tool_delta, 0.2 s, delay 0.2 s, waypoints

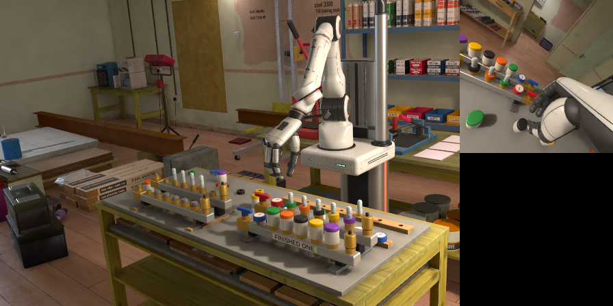R 147 563 1712, -1 100 0, -85 -1 -52, 20, tips 21 45 177, 33 87 178, 9 87 178, -14 57 94, -30 55 85. Base. Camera 742, -2 27 96, 100 8 0

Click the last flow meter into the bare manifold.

R576435514501501486499t500501500i500500500m500500500r500500500l500500499 B500500500
